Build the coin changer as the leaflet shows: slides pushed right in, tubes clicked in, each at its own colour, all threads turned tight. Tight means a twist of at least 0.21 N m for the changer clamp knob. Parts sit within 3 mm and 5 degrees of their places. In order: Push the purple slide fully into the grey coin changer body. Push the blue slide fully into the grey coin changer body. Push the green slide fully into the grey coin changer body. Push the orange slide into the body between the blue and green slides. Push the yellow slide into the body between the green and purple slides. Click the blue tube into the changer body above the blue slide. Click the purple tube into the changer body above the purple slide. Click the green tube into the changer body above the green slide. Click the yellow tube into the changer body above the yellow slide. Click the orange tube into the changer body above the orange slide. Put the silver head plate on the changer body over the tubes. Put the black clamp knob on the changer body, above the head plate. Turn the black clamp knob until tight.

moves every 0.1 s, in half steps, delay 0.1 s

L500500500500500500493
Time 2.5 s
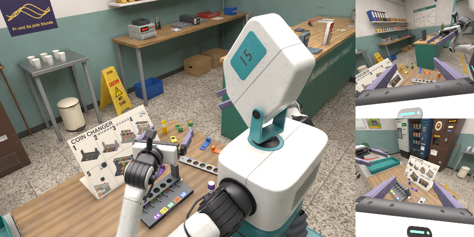C532 R534618475408538502507511599128e626654506 L488618425527518594596497473128e455672328

L497506507496498501500
L496514519492496500474
L489526541484492499500
L483542562473488499460e464430513
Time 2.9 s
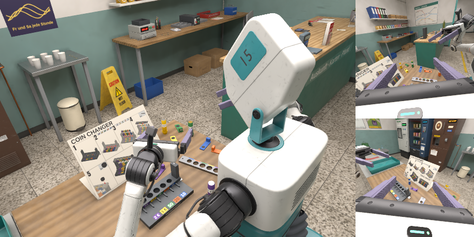C532 R534618474408538502507511599128e626654506 L487621429525525594597495476107e452666327

L478558576465480499478e458430547
L473570581463472499485e463446582
L472576579465466501500e473464603
L472578575465460501489
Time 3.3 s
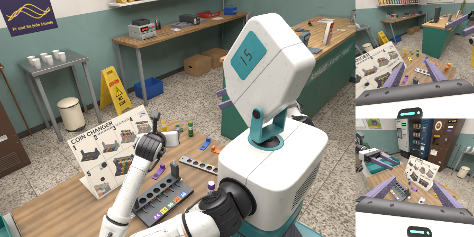C532 R534618475408538502507511599128e626654505 L482634444511546588599490493073e446656337

L473580570467456498500
L474580568467456498492
L476582564469456496500
L477582561471456495491
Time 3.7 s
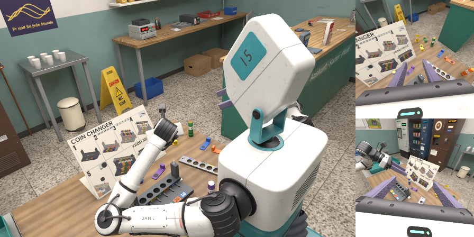C532 R534618475408538502507511599128e626654506 L476652460486567573596491527054e444651362

L481582559470456493500e530484594
L484582556469456490494e528462582
L486582554471456487500e533462579
L487584549473456485497
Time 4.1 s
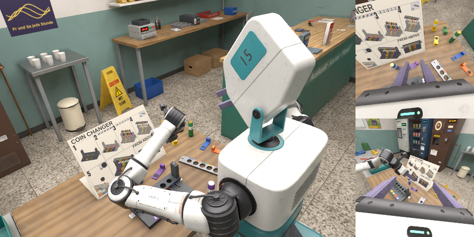C532 R534618475408538502507511599128e626654506 L471670472470583547581495559039e450646383

L495590540474458483500
L504596530476460480500
L506592519480466481500
L507584513487476484500
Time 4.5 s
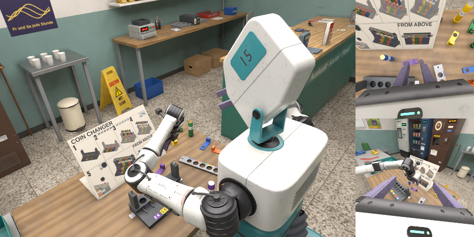C532 R534618475408538502507511599128e626654506 L469690480472594520558500581036e460646398

L502566508494488489500
L497544507499496496500
L497526505
hold
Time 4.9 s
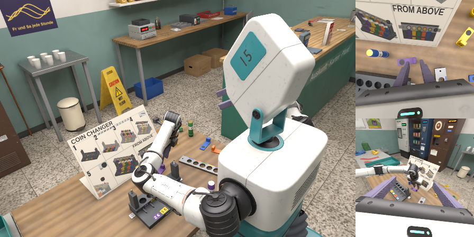C532 R534618475408538502507511599128e626654506 L469703482476596514551500586036e464652402

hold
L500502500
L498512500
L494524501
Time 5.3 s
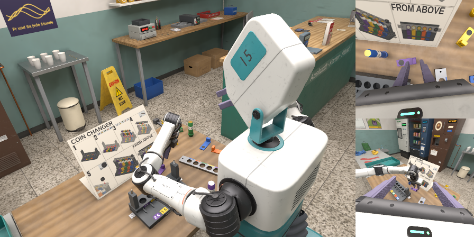C532 R534618475408538502507511599128e626654506 L469704482476596514551500586036e464652402

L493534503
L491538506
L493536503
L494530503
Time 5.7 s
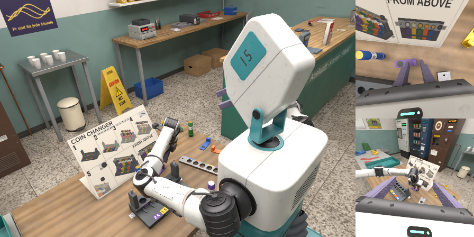C532 R534618475408538502507511599128e626654506 L467711483476596514551500586036e465655401

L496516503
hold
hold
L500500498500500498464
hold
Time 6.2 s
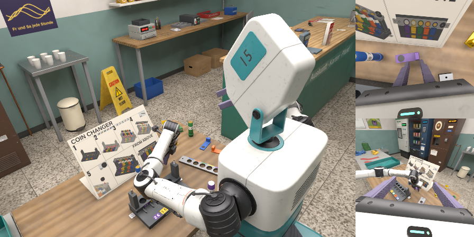C532 R534618475408538502507511599128e626654506 L467714483476596514551500586036e465657401

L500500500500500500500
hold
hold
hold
